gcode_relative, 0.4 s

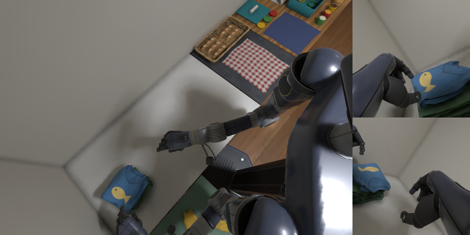R 399 132 171, 43 39 -82, 69 44 57, 27, tips 15 17 124, 15 76 125, 7 44 75, -10 40 66, -21 39 59. L 420 411 136, 63 -20 -75, -75 9 -65, 19, tips 15 -23 125, 15 -70 125, 6 -44 74, -10 -40 66, -21 -39 59. Base. Camera 267 213 930, 20 -29 -94, -88 -47 -4

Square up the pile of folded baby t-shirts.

T1 G91 G1 X0.2 Y-6.2 Z0.5 A-0.2 B-0.3 C0.2 S27.0
T2 G91 G1 X0.1 Y-0.3 Z0.1 A0.0 B0.0 C0.0 S19.3
